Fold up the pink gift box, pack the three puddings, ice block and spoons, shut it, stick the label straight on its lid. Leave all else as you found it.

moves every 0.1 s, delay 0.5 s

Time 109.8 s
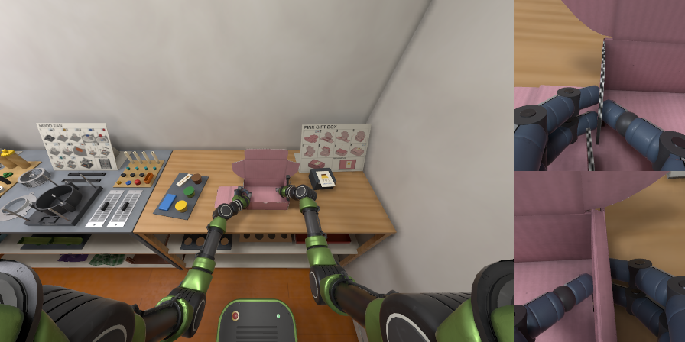C548 R543699397507571570600491500004t500488640i512510643m488508644e557652273 L482694390501544590600503498000t500508644i512494647m488494645e450656257 E500548

hold
hold
hold
R498502501501500495500
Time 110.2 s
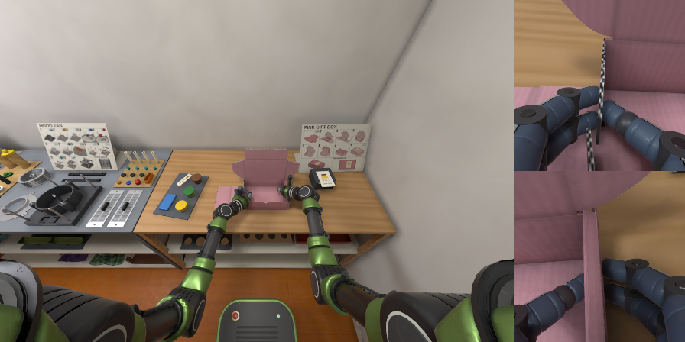C548 R543699397501572570600498500003t500488641i512509643m488508645e558652273 L482694390501544590600503498000t500508644i512494647m488494645e450656257 E500548

R497503501503500490500
R497503500507500486500
R497504500510499486500
R498507500512498490500i500484492
R498508500512497494500
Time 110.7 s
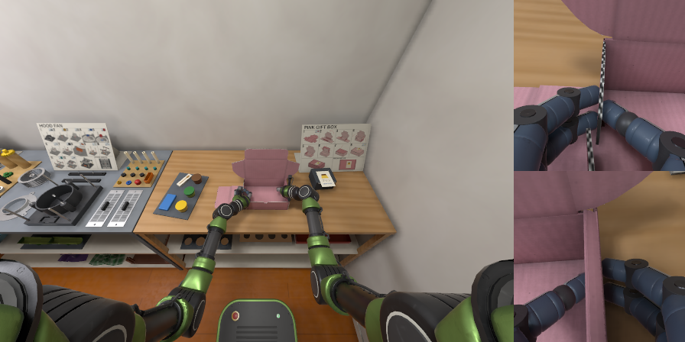C548 R543699398502571570600497500003t500488641i512509643m488508645e558652273 L482694390501544590600503498000t500508644i512494647m488494645e450656257 E500548

R499509500510498498500t500516493i500482490
Rt500518490i500484491m500480490
hold
hold
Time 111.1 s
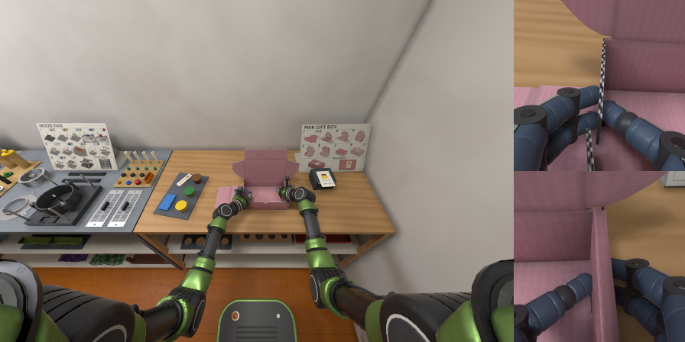C548 R543699398511566574599484499003t500488641i512510644m488507645e557653270 L482694390501544590600503498000t500508644i512494647m488494645e450656257 E500548

hold
hold
R500512502506496501500
R500515503507495501500
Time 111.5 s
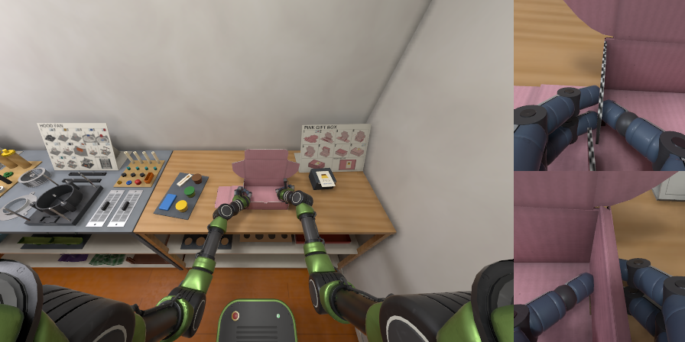C548 R543699398515560579598479498003t500489641i512511645m488507645e557654269 L482695390500544590600503498000t500508644i512494647m488494645e450656258 E500548

R500516503
hold
hold
hold
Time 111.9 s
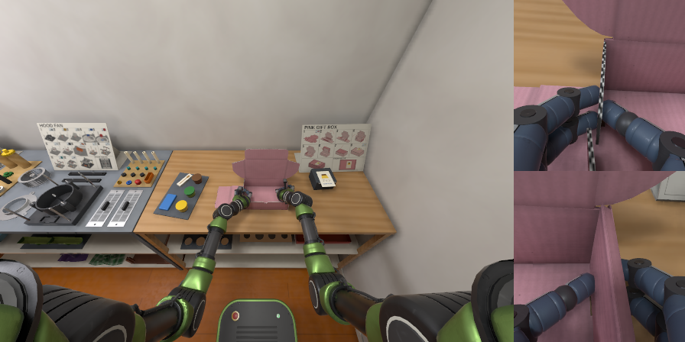C548 R543699398516559579598478497003t500490641i512512645m488508645e557654268 L483694390500544590600503498000t500508644i512494647m488494645e450656257 E500548

R501511502498497502500t500512495i500486494m500484493
R501509502494498502500t500504498i500495498m500494498
R501507503490498502500t500499500i500501500m500501500
R501504504487499502500t500498500i500502500m500501500
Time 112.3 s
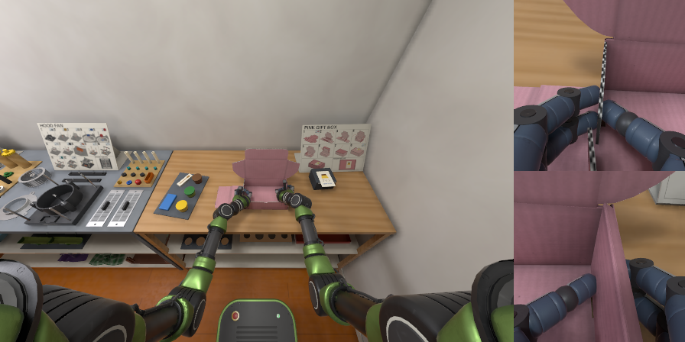C548 R543700399516555582597477497003t500491639i512513645m488509645e557654268 L483695391500544590600503498000t500508644i512494647m488494645e451656258 E500548

R501499504487500502500t500497500i500502500m500502499
R501497504489501501500t500498500
R501497503492500501500
hold
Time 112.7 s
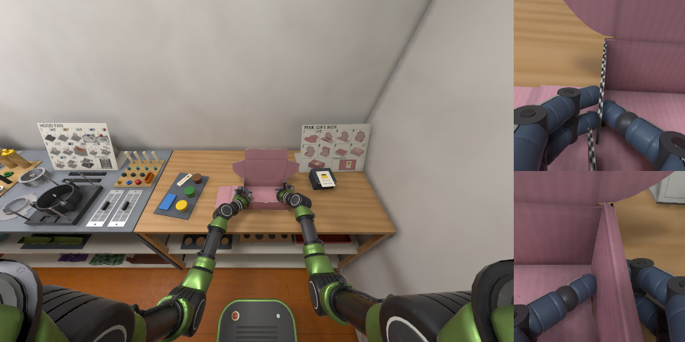C548 R543700399516557581597478497003t500491639i512514645m488510646e557654268 L483694391500544590600503498000t500508644i512494647m488494645e450656258 E500548

hold
hold
Rt500502500
hold
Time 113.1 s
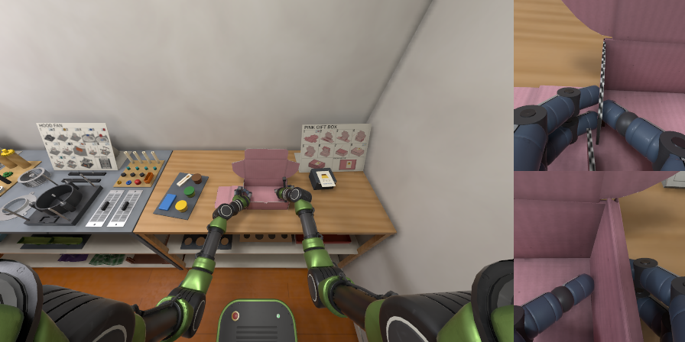C548 R543701398516568572598479499010t500487640i512516645m488512645e556652272 L482694390501544590600503498000t500508644i512494647m488494645e450656256 E500548

Rt500489506i500499502m500499502
Rt500489505
Ri500497501m500498501
Ri500495500m500495500
Ri500494500m500495500
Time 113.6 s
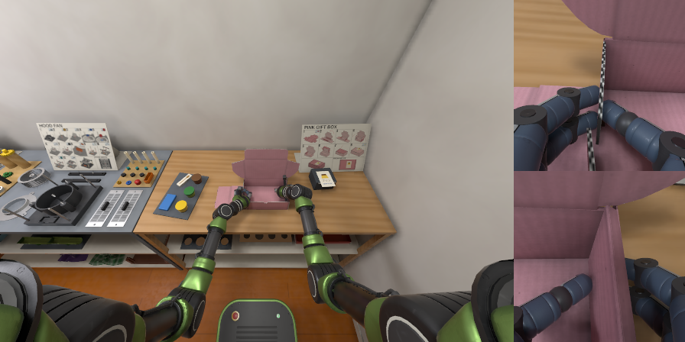C548 R543700398515570569598479500011t500486640i512516645m488512645e556652274 L482694390500544590600503498000t500508644i512494647m488494645e450656257 E500548

Ri500498500m500498500
Rt500511497i500492497m500493497
Rt500523491i500484492m500485492
Rt500529486i500478488m500478487
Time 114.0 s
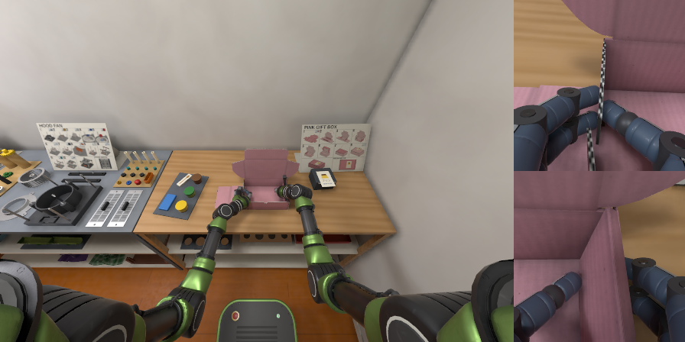C548 R543700398515570569598479500020t500476645i512515647m488512647e556652274 L482694390500544590600503498000t500508644i512494647m488494645e450656257 E500548

Rt500520490i500478489m500478488
Rt500518492i500477489m500477488
Rt500517492
hold
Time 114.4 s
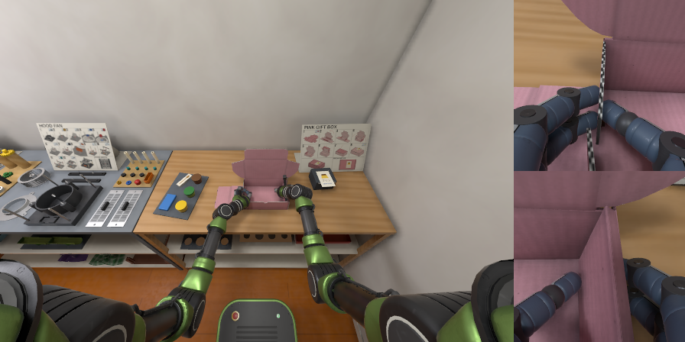C548 R543700398515570569598479500013t500480644i512512647m488508647e556652274 L482694390501544590600503498000t500508644i512494647m488494645e450656257 E500548

hold
R497501499504499500500
R497502499507498500500
R498504498511498500500
R498505498512497500500
R498507498512496500500
R498508498512496501500i500477487
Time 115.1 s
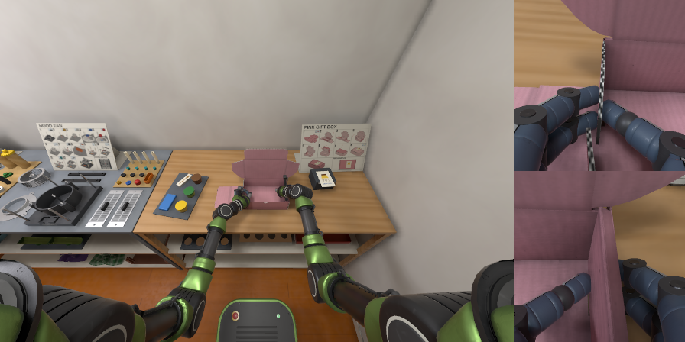C548 R543700399516570569598479500003t500487642i512508646m488505645e556652274 L482694390501544590600503498000t500508644i512494647m488494645e450656256 E500548

R498507498511495501500
Rt500516493i500475486m500476487
hold
hold
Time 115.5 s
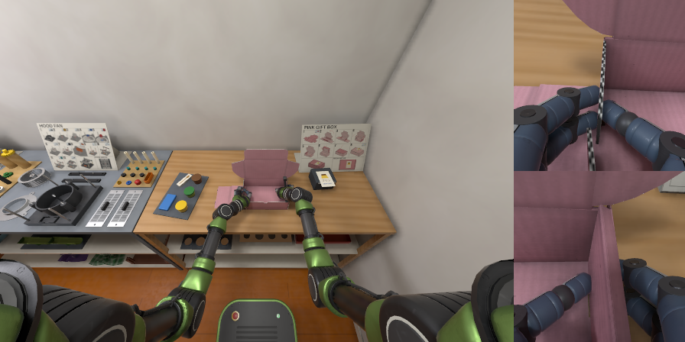C548 R543700399516565575598478498003t500487642i512509646m488506645e556653272 L482694390500544590600503498000t500508644i512494647m488494645e450656257 E500548

hold
R499508499505494503500
R499510498506494503500
hold
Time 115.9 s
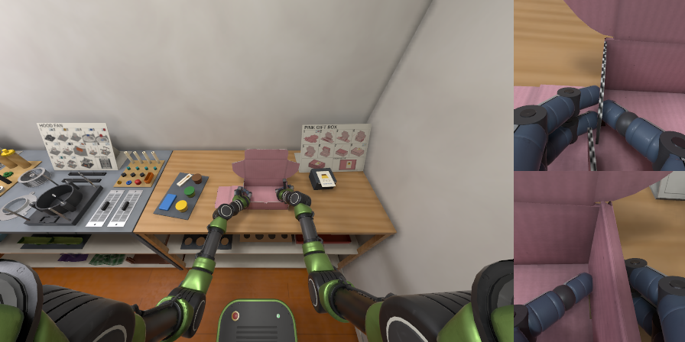C548 R543700399518559579597477496003t500488642i512510646m488506645e556653269 L482694390500544590600503498000t500508644i512494647m488494645e450656257 E500548

R499510498
Rt500515493i500474484
hold
Rt500519490i500478488m500479489
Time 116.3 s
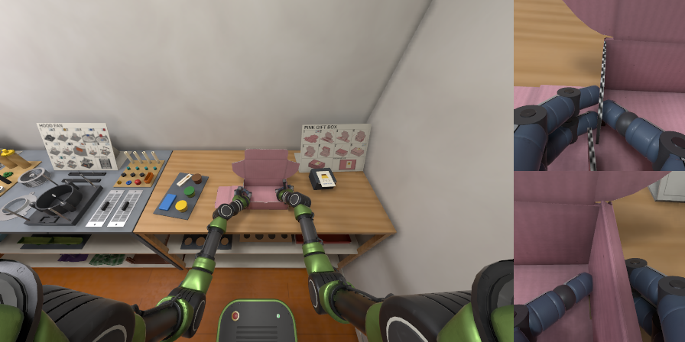C548 R543700399518557580597477495003t500488642i512510647m488506645e556654269 L482695390500544590600503498000t500508644i512494647m488494645e450656257 E500548

hold
R499511498504494503500
R500513498506494502500
R500515498
R500515498506494502500
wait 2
